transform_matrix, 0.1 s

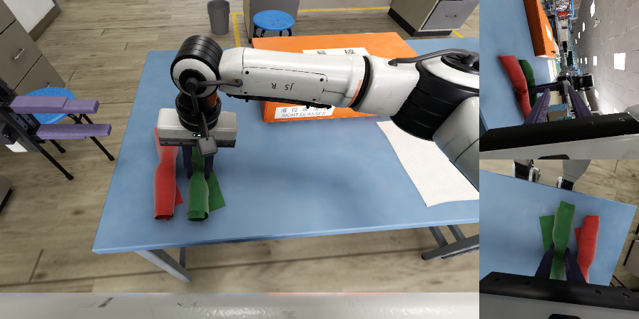R 408 92 26, -1 15 -99, -9 98 15, 26. L 430 255 168, 9 -99 -9, 1 -9 100, 46. Base. Head 0 55. Camera 142 0 453, 57 0 -82, 0 -100 0
right matrix: -0.996 -0.086 -0.012 0.408 -0.087 0.985 0.151 0.092 -0.001 0.151 -0.989 0.026; gripper: 0.026
left matrix: 0.996 0.007 0.091 0.430 0.091 -0.088 -0.992 0.255 0.001 0.996 -0.088 0.168; gripper: 0.046
base: 0.000 0.000 0.000
head: -0.001 0.959

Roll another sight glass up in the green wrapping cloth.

right matrix: -0.996 -0.082 -0.029 0.408 -0.087 0.949 0.303 0.091 0.003 0.305 -0.952 0.031; gripper: 0.018
